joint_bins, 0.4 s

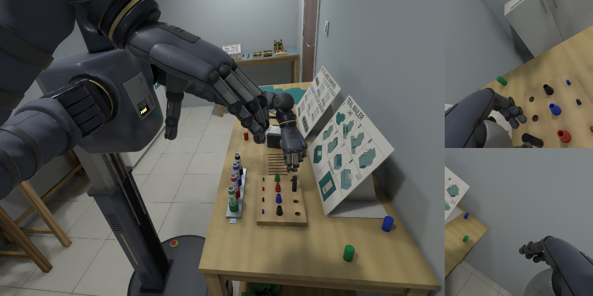R joints 102 84 -58 119 -89 98 -146, 410 -380 519, 0 0 -100, 100 0 0, 96, tips 15 -12 123, 21 106 124, 4 106 125, -13 107 122, -28 104 102. L joints 49 25 -55 81 74 -66 -39, 560 51 136, 0 -1 -100, -23 97 -1, 27, tips 15 -26 124, 23 -68 126, 6 -68 126, -10 -40 66, -22 -39 59. Torso joints 779. Base. Camera 475 -653 657, -17 84 -52, 98 12 -13

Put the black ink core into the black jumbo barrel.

128 128 128 128 128 128 128 255 128 128 128 128 128 128 128 128 128 128 128 128 128 128 128 131 117 127 103 130 132 114 73 128 128 128 128 128 128 128 128 128 128 128 128 128 128 128 128 128 128 128
